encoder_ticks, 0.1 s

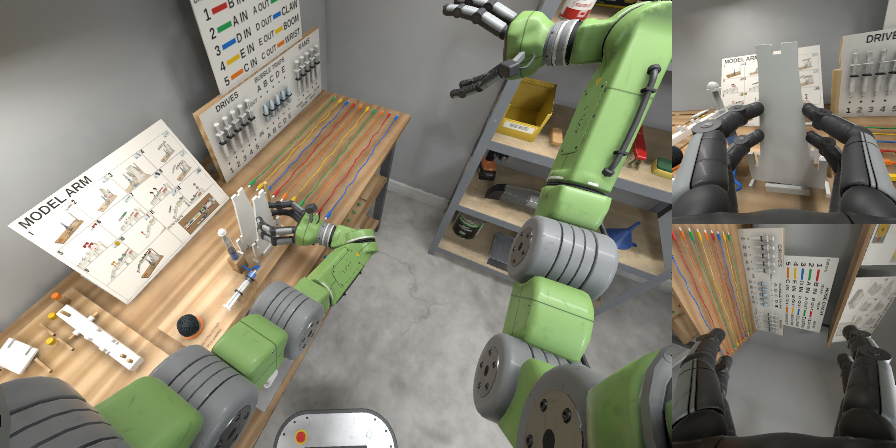R joints 26 29 65 39 98 -110 -16, 697 -249 511, 67 66 -34, 15 33 93, 126, tips 18 -74 147, 18 74 147, -18 74 147, -18 -74 147. L joints -32 29 21 20 -42 -128 -122, 596 162 150, 34 94 3, 93 -34 -14, 41, tips 19 27 146, 18 -30 146, -18 -32 147, -18 35 146. Torso joints 781. Base. Head -2 53. Camera 109 -4 769, 60 -1 -80, -3 -100 0
2342,2378,2787,2493,3160,802,1866,126,18,-74,147,18,74,147,-18,74,147,-18,-74,147,1680,2373,2284,2277,1575,597,665,41,19,27,146,18,-30,146,-18,-32,147,-18,35,146,781,0,0,2048,2031,2653

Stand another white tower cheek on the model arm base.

2342,2379,2785,2492,3161,802,1865,126,18,-74,147,18,74,147,-18,74,147,-18,-74,147,1678,2383,2273,2272,1578,594,671,26,19,14,143,18,-7,139,-18,-9,140,-18,13,141,781,0,0,2048,2031,2653
